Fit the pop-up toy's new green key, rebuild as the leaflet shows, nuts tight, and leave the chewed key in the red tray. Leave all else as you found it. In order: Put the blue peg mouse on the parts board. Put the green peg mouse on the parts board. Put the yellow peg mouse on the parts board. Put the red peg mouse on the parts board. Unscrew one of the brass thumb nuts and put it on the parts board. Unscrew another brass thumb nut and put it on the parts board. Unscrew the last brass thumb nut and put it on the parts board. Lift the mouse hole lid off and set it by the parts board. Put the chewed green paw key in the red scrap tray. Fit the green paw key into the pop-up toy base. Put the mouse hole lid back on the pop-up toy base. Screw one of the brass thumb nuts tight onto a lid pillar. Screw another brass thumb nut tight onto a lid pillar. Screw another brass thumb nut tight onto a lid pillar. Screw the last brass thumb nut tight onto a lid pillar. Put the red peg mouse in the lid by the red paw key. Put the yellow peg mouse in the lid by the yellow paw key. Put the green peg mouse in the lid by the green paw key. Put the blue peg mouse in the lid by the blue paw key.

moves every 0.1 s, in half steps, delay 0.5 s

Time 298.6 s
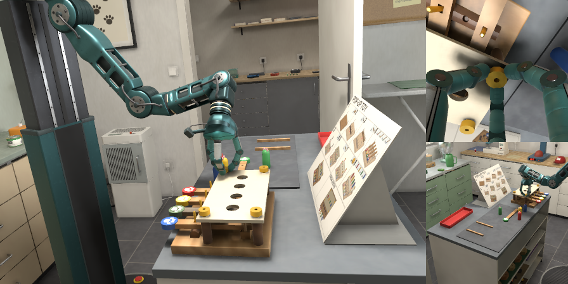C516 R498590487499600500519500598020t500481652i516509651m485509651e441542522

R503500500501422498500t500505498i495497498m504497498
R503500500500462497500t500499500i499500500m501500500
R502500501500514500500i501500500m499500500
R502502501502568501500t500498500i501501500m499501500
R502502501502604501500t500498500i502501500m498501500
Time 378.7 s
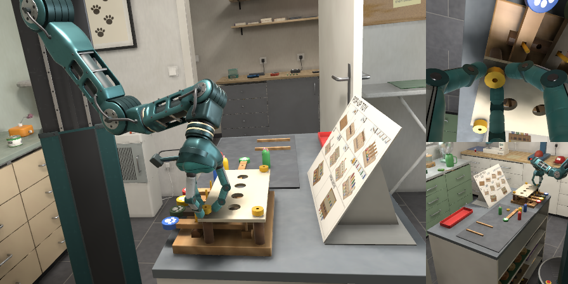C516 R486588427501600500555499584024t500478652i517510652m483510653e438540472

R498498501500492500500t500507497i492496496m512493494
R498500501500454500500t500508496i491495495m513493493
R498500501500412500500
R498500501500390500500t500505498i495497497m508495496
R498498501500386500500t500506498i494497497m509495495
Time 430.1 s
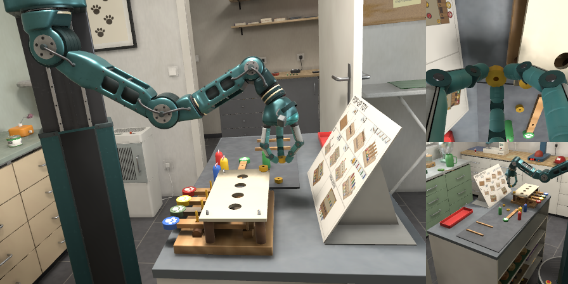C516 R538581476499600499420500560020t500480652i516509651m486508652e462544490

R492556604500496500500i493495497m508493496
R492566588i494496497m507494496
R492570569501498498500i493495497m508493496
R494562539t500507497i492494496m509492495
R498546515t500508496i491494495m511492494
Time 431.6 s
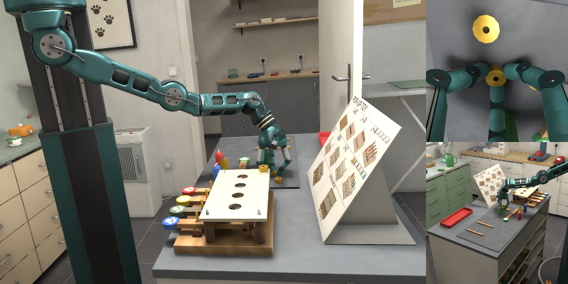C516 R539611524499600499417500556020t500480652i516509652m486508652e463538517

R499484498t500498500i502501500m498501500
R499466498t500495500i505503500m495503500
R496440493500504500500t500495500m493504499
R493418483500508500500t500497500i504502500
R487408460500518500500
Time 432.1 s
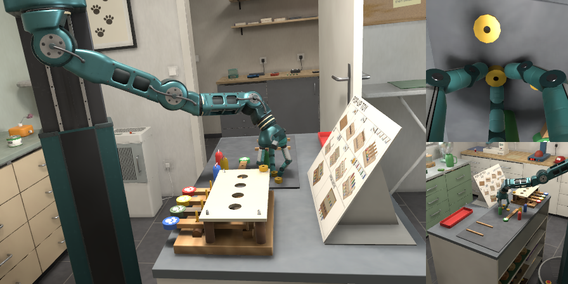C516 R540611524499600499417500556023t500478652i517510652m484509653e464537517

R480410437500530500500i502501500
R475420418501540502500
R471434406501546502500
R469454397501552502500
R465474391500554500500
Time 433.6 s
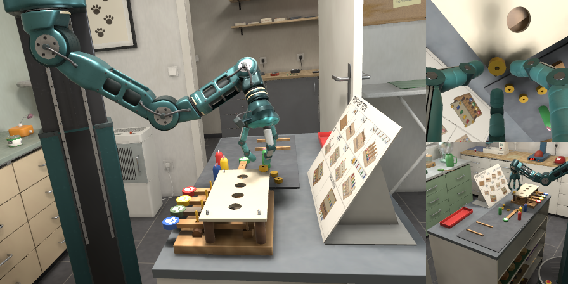C516 R526582483500600500474500596037t500473652i523513652m477513652e460547498

hold
hold
hold
R498520501
R496536501
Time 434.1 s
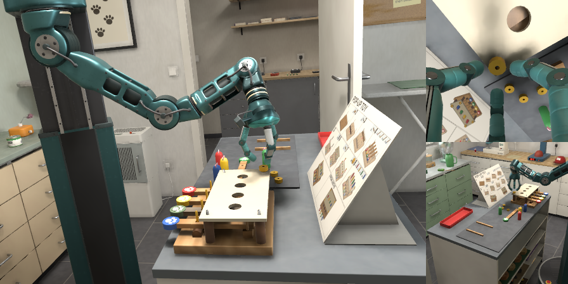C516 R527582483500600500473500596037t500473652i523513652m477513652e460547498

R496536501
R500524500t500502500i499499500m501499500
R500512500t500508500i494496500m506496500
R500504500t500501500i499500500m501500500
Rt500504498i494497498m505497498
Rt500503500i498499500m502499500
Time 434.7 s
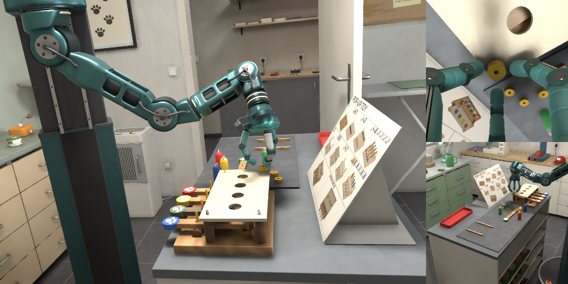C516 R526586483500600500473500596037t500473652i523513652m477513652e459548498

Ri497498501
Rm502499501
Rt500497501i497498501m503498501
Rt500497500i497498500
Rt500503499i497498498m502499499
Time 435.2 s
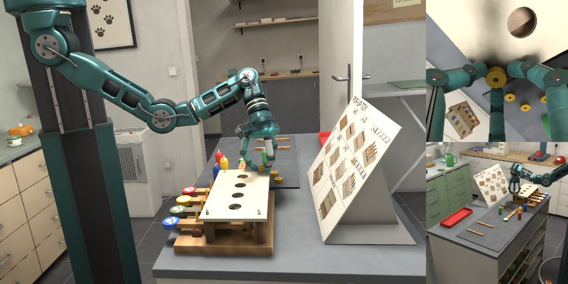C516 R526589483500600500473500596030t500477652i520512652m480512652e458549498

Rt500509497i493496496m506497496
Rt500512496i489493494m510494494
R500500500500480500500i488493494m510494494
R500498500502444499500
R500498500502416499500m509495495
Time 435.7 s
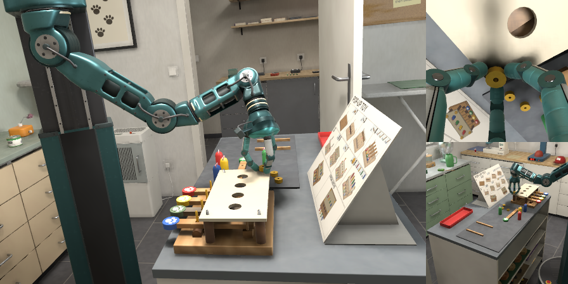C516 R526589483500600500473500596024t500477653i516509653m483510653e458549498

R500498500499406498500i489494494
R500498500499404498500
R501498502500406500500
R501498502502426499500t500505498i494497497m505498498
R501498502502462499500t500499500i499500500m500500501
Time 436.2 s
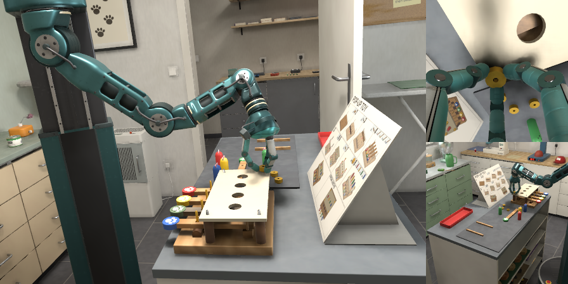C516 R526589483499600501450499586019t500481652i515509652m485509651e456552498

R501498502502516499500i501500500m499501500
R501500502500568500500t500498500i501501500m499501500
R501502502500602500500t500498500i501501499m498501499
R500502500500614500500t500497500i502501500m498501500
R500500500498616501500t500497500i502501500m498501500
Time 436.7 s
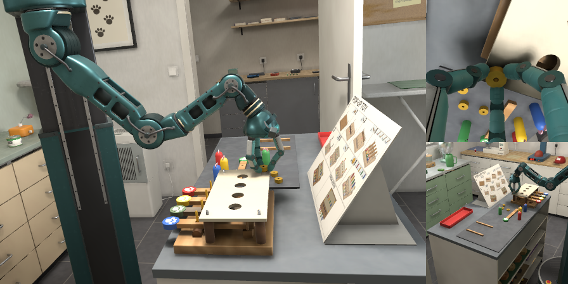C516 R526589483500600500404500528020t500481652i516509652m485509651e449558493

R500500500499618502500i502501500
R499500498499616502500t500505500i496498500m502499501
R499500498499614502500t500505500i496498500
R499498498498590501500t500505500m503498501
R498498499498548501500t500501499i499499499m501499499
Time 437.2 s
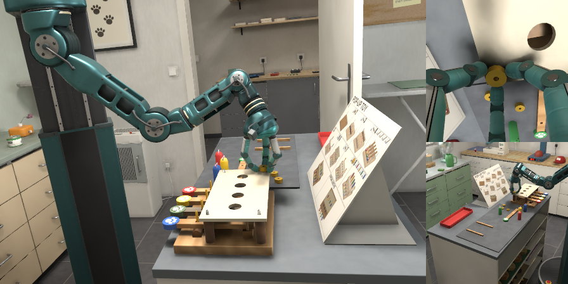C516 R526589483501600501445499584027t500477652i518511652m482510651e453555496

R500500500500488500500t500505498i494497497m506497497
R500500500502432499500t500508496i490494494m511494494
R498498501500396500500t500506497i493496496m507496496
R498498501500386500500t500506497
R500498500500386500500t500507497i492496496m508495496
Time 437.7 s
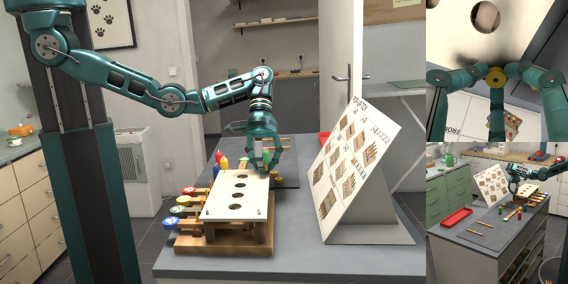C516 R526589483500600500534500594022t500480653i516509653m483510653e466539498

R500498500499384498500t500508497i491495496m509495496
R500498500499384498500t500509496i490494495m509495495
R500498500501386498500
R502498499501412498500t500504498i495497498m504497498
R502498501499456498500t500499500i500500499m500500501
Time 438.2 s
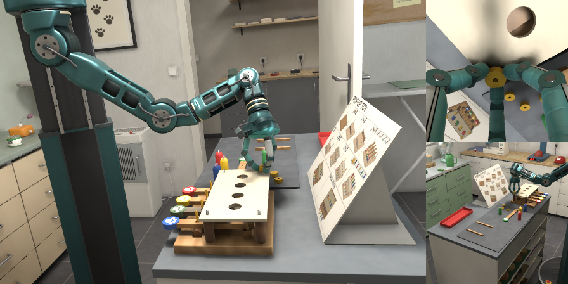C516 R526590483499600501464499593020t500480652i515509651m485509651e458549498

R501498502500512500500i501500500m499500500
R501498502501568502500t500498500i501501499m499501499
R501500502501602502500t500498500i501501500m498501499
R500502500500614500500t500497500i502501500
R500500500498616501500
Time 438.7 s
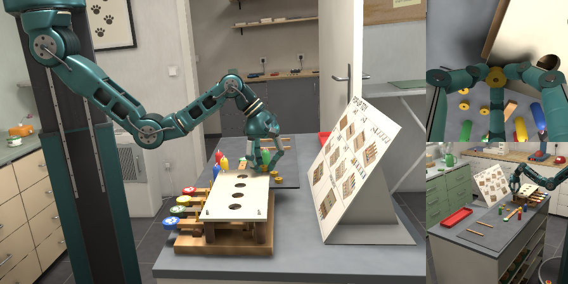C516 R526589483500600500404500529020t500480652i516509652m484509651e449558493

R500500500498616501500t500499500
R499500498498616501500t500504501i497498501m502499502
R499500498499614502500
R499498498499590502500m503499501
R498498499498546501500t500501499i499499499m502499499
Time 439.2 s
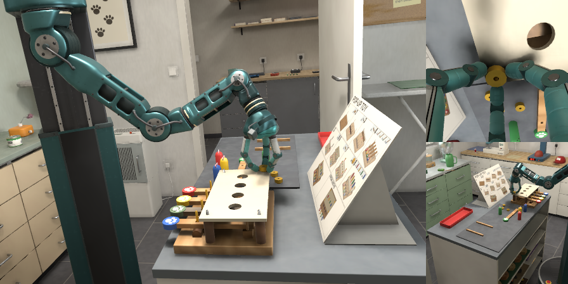C516 R526589483500600501446499584027t500476652i518511652m482510651e453554496

R500500500500488500500t500504497i494497496m506496496
R500500500502432499500t500508496i490494494m511494494
R498498501502398499500t500506498i493496497m508496496
R498498501499384498500t500506498i493496497
R500498500499384498500t500507497i492495496m508495496
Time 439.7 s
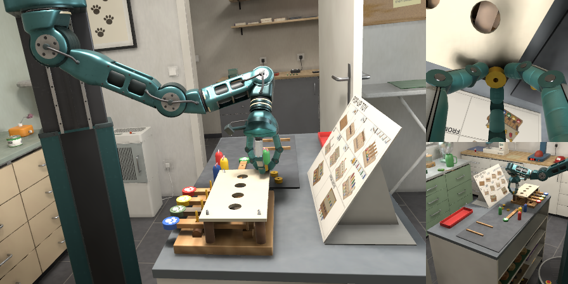C516 R526589483500600500534500594023t500479653i516510653m483510653e466538498

R500498500500386500500t500508496i491495495m509495495
R500498500500386500500t500509496i490494495m510494495
R500498500499384498500
R500498500499410498500t500504499i495497498m505497498
R502498499501456498500t500499500i499500500m499500500
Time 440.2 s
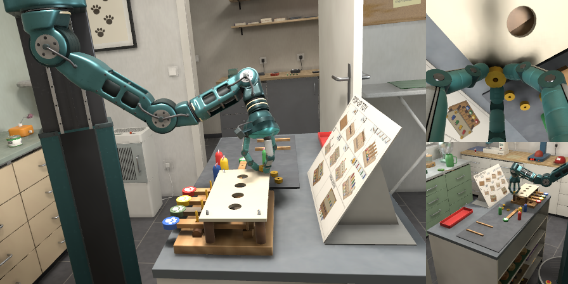C516 R526589483500600501463499593020t500480652i515509652m485509652e458549498

R502498501502514499500i501500500
R501498502500568500500t500498500i501501500m499501500
R501500502501602502500t500498500i501501499m499501499
R500502500500616500500t500497500i502501499m498501500
R500502500498618501500
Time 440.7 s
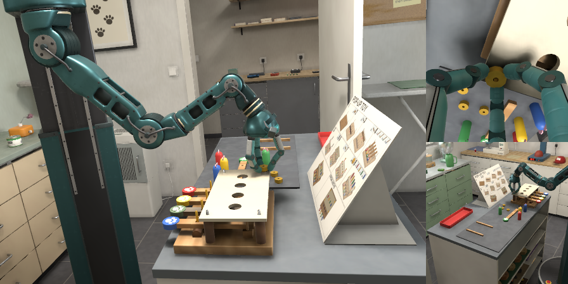C516 R526589483500600500404500528020t500480652i516509652m485509652e449558493

R498500501498616501500
R499498498499616502500t500504501i498499501m503498501
R499500498499616502500
R499498498499590502500t500502500i497498501
R499498498498546501500t500502499i499500500m501499499
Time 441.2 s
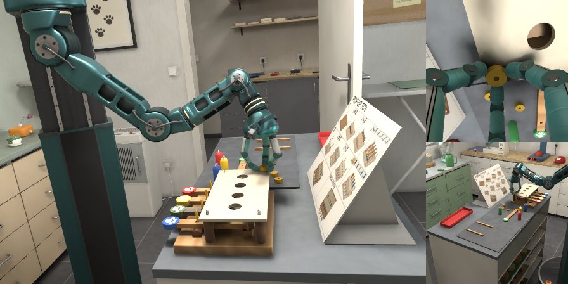C516 R526589483500600501445499584026t500477652i518511652m483510652e453555496

R498498499500490500500t500505497i495497497m506496496
R498500501500432500500t500508497i493496496m509495495
R498500501500396500500t500506498i494497497m507496497
R498498501500386500500t500506498i494496497m508495496
R498498501500386500500t500507497i493496496m509495495
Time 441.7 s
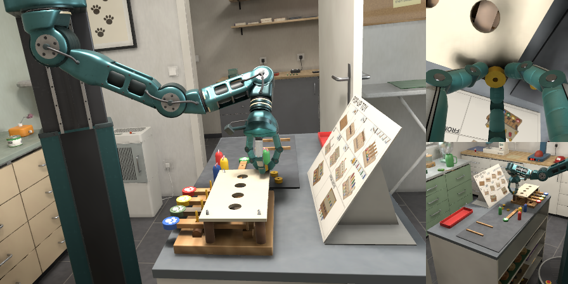C516 R526589483500600501533499594023t500478653i517510653m484509653e466538498

R500500500499386498500t500508497i491495496m510494495
R500498500499384498500t500509496i490494495m511494494
R500498500501386498500
R500498500501410498500t500505498i495497497m505497497
R500498500501456498500t500499500i501500500m499500500
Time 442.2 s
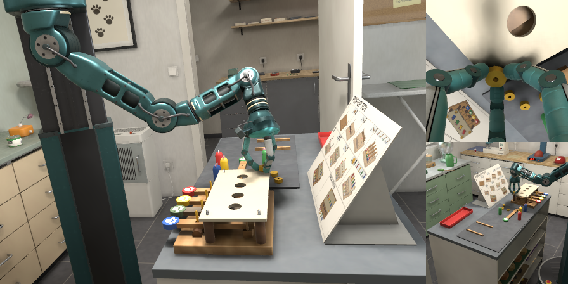C516 R526589483499600501464499593020t500480652i516509651m485509652e458549498

R502498499500512500500
R501498502500568500500t500498500i501501500m499501500
R501500502500602500500t500498500i502501500m499501500
R500502500500612500500t500497500i502501500m498501500
R499500498499614502500i502501500
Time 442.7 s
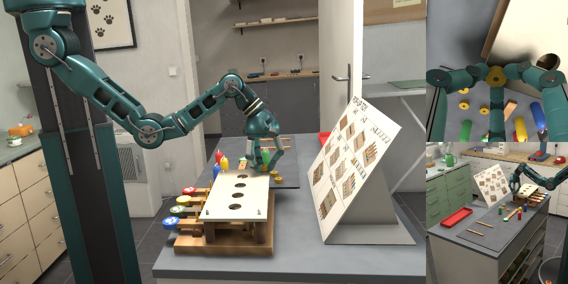C516 R526589483500600500404500528020t500480652i516509652m485509652e449558493

R500500500499616502500m498501500
R500498500498616501500t500504500i497498500m503498500
R500498500498614501500
R499498498498588501500t500504500
R499498498498544501500t500501500i501500500m501500500
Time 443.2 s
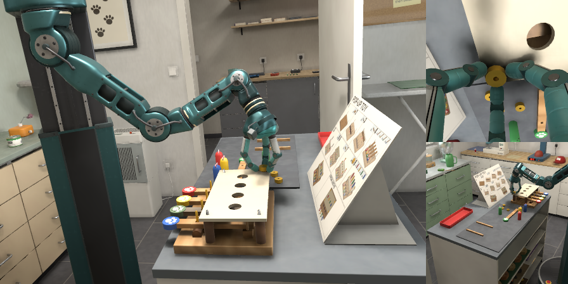C516 R526589483500600501446499584027t500477652i519511652m483510652e453555496

R499500498500514500500t500503498i496498498m506497497
Rt500507497i492495496m511494494
Rt500509496i489494495m513493493
hold
R500498500500474500500t500507497
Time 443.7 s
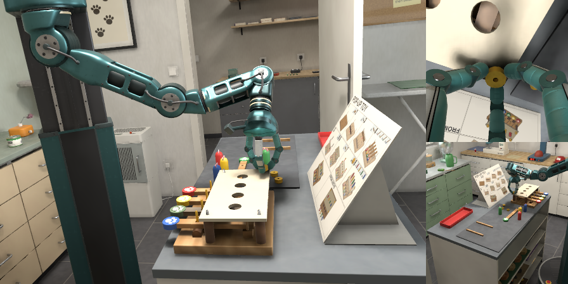C516 R526589483500600500533500594023t500479652i516509652m483510653e466539498

R500500500502430499500
R498500501502398499500t500504498i495497497m508496496
R498500501500386500500t500505498i494497497
R500500500499386498500t500506497i493496496m509495495
R500500500499386498500t500508497i492496496m510494495
R500500500499386498500i491495496
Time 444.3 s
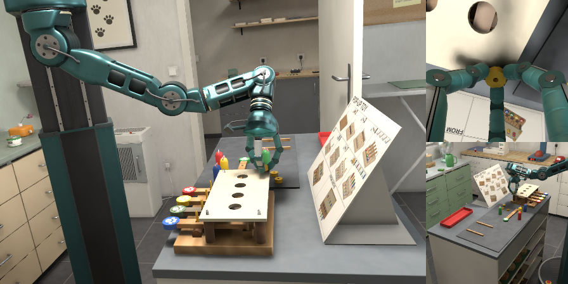C516 R526589483500600500529500596019t500480652i515509651m485509652e466538498

R500498500500386500500
R502498499500410500500t500504499i495497498m505497498
R502500499501456498500t500500499i500500499m500500499
R500500500501514498500t500499500i501500500m499500500
R501500502500568500500t500498500i501501500m499501500
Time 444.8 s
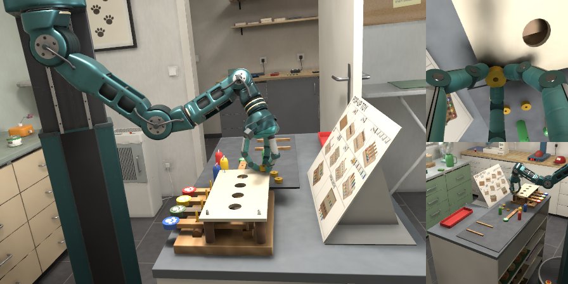C516 R526589483500600500437499578020t500480651i515509651m485509651e453554496

R501500502501602502500t500498500i502501500m499501500
R500500500501614502500t500498500
R500500500500616500500t500498500
R500500500498614501500t500499500i501501500m498501500
R499500498499616502500t500503501i498499501m503498501
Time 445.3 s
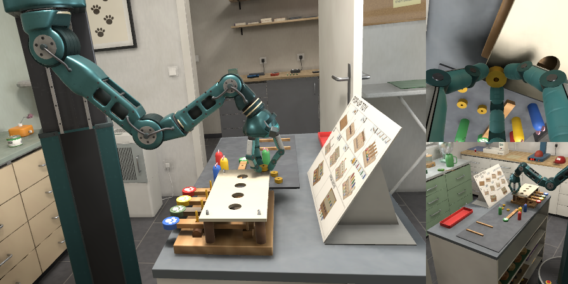C516 R526589483500600500404500528022t500480652i516509651m484509652e449558493

R500498500499614502500
R499498498498590501500t500504500m503498500
R499498498498546501500t500501499i499500500
R500500500500490500500t500504498i496498498m506496497
R500500500500432500500t500507497i492496496m510494495
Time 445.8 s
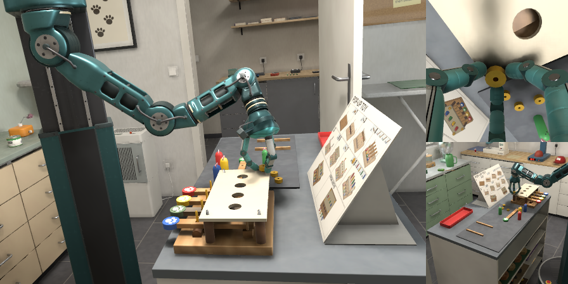C516 R526589483501600501474499597027t500476652i518511651m482510652e458549498

R498500501500396500500
R498498501500386500500i492495496m509495495
R498498499500386500500t500508497i491495496m510494495
R498498499500386500500t500509496i490494495m511494494
R499498498499386498500m512493494
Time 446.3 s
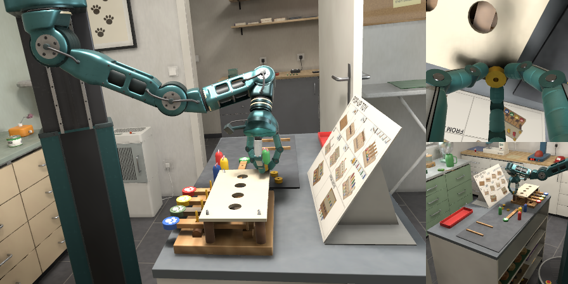C516 R526589483500600500534500594023t500479652i517510652m483510653e466538498

R499498498501386498500
R500498500501410498500t500504498i495497497m506497497
R502498499500454500500t500500501i499500500m499500500
R502498499500512500500t500499500i501500500
R500500500500568500500t500498500i501501500m499501500
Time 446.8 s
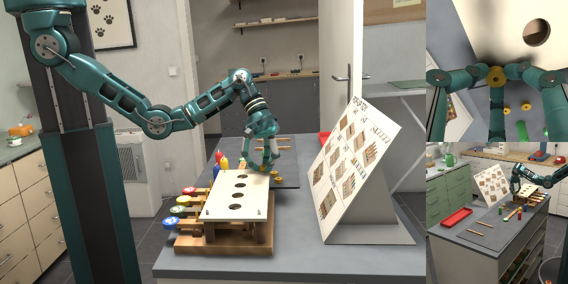C516 R526589483499600500437499578019t500480652i515509652m485508652e454554496

R501500502500602500500t500497499i502501499m499501499
R500500500500614500500t500497500i502501500m498501500
R500500500498616501500t500497500i502501500m498501500
R500500500499614502500t500499500i502501500m497502500
R500498500499614502500t500504501i497498501m503498500
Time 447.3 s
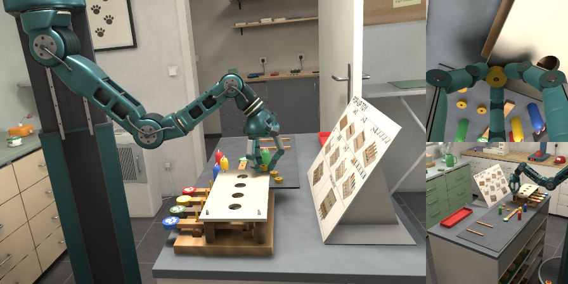C516 R526589483500600500405500532022t500479653i517510652m484509653e449558493

R500500500498614501500i497498501
R500498500498590501500t500504500
R499498498500546500500i499499499m501499499
R499500498500488500500t500505498i495497497m506497497
R500500500500432500500t500507497i492495496m509495495
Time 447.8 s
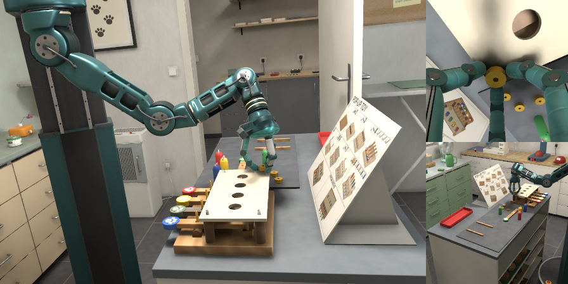C516 R526589483500600501465499594028t500476652i519511652m482510652e458549498

R498498501500398500500t500505498i493496497m508496497
R498498501500386500500t500506497i493496496m508496496
R500498500500384500500t500507497i492495496m509495496
R500498500500386500500t500508496i491495495m510494495
R500498500501386498500t500509496i489494494m511494494
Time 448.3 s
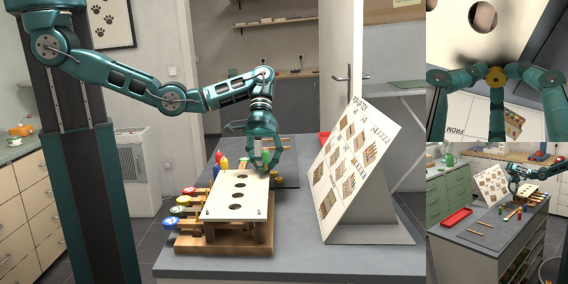C516 R526589483500600500530500595022t500480653i516509652m484509652e466539498

R499498498501384498500
R500498500499410498500t500504498i495497497m505497497
R502498499499456498500t500499500i500500501m500500501
R502498499502512499500i501501500m499500500
R500498500500568500500t500498500i501501500m499501500
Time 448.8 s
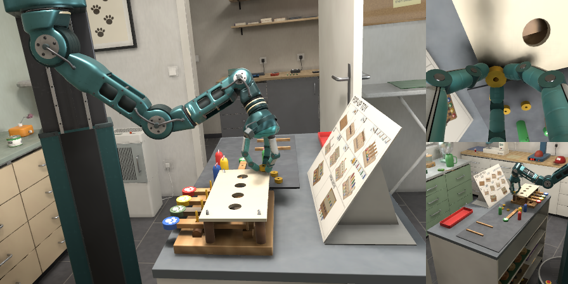C516 R526589483499600500437499578020t500480652i515509652m485508652e454554497

R501500502501602502500t500497500i501501499m499501499
R500502500501614502500t500497500i502501499m498501499
R500500500498616501500t500497500i502501500
R500500500498616501500t500499500i502501500m498501500
R500500500498616501500t500504500i498499501m503498501
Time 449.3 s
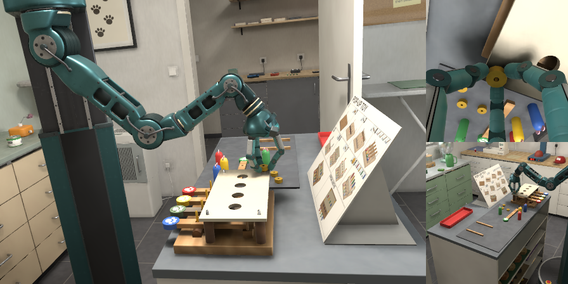C516 R526589483500600500405500532022t500479652i517510653m484509653e449558492

R500500500499616502500m503498501
R499498498499590502500t500504500
R499498498498546501500t500501500i499500500
R498500501500488500500t500503499i495497498m506497497
R498500501502430499500t500506497i492495496m509495495
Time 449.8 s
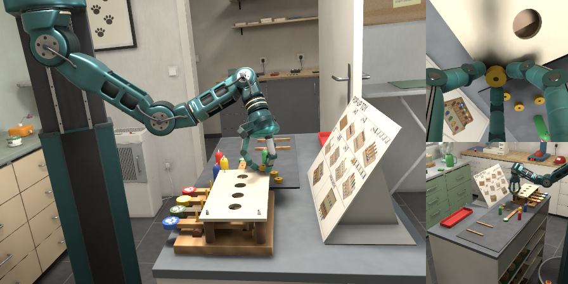C516 R526589483500600501474499597028t500475652i519511652m482511652e458549498

R498500501502396499500t500503498i496498497m505497497
R498498501500386500500t500504498i496498497m505497497
R499498498499386498500t500505498i495497497m506496497
R499498498499386498500t500506497i494496497m507496496
R500498500499386498500t500507497i493495497m508495496
